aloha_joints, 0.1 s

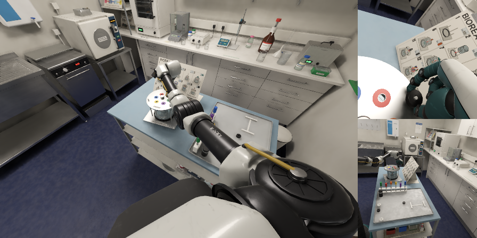R joints 63 2 37 -1 -63 4, 727 -257 182, -1 1 -100, 100 -8 -1, 3, tips 2 35 124, 29 62 126, 6 44 69, -10 42 62, -22 41 56. Torso joints 449. Base. Head -25 50. Camera 64 -36 688, 58 -27 -77, -42 -91 0
[1.097, 0.032, 0.641, -0.020, -1.097, 0.063, 0.03, 0.002, 0.035, 0.124, 0.029, 0.062, 0.126, 0.006, 0.044, 0.069, -0.010, 0.042, 0.062, -0.022, 0.041, 0.056, 0.449, 0.000, 0.000, 0.000, -0.437, 0.871]

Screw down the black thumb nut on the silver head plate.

[1.096, 0.032, 0.642, -0.021, -1.098, 0.063, 0.00, 0.012, 0.040, 0.122, 0.022, 0.056, 0.123, 0.006, 0.044, 0.068, -0.010, 0.042, 0.062, -0.021, 0.041, 0.055, 0.449, 0.000, 0.000, 0.000, -0.435, 0.872]
